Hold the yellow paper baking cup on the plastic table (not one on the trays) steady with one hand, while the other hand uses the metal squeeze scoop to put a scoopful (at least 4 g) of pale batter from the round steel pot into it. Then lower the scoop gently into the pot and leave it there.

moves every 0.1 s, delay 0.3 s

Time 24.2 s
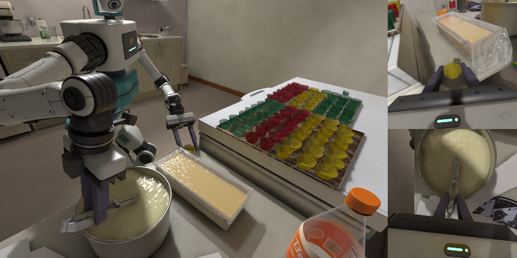C531 R454594317488599490579504439026e393546345 L504625415533554423408500460056e458593538

R498496498507500496500
R499496498506500497500
R499496499504500497500
R499496499503500497500
R499496499504500498500
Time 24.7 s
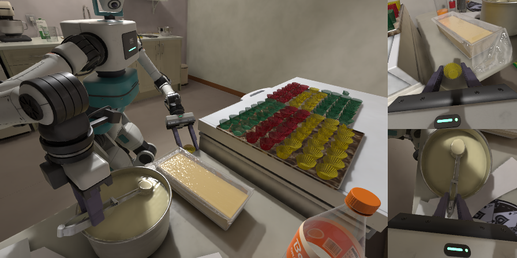C531 R453593316496600502580505440026e392548346 L504625415533554423408500460056e458593538

R500496498504500498500
R500495499503500498500
R499495499503500498500
R499496499503500498500e499496499
R500496499503500498500e497496500
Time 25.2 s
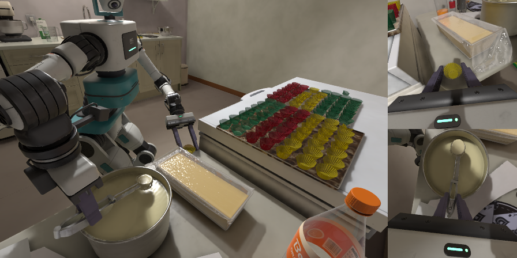C531 R453591315501599510580505440026e392548346 L504625415533554423408500460056e458593538

R500496499503500498500
R500497500503500498500
R499498500
hold
R500499500
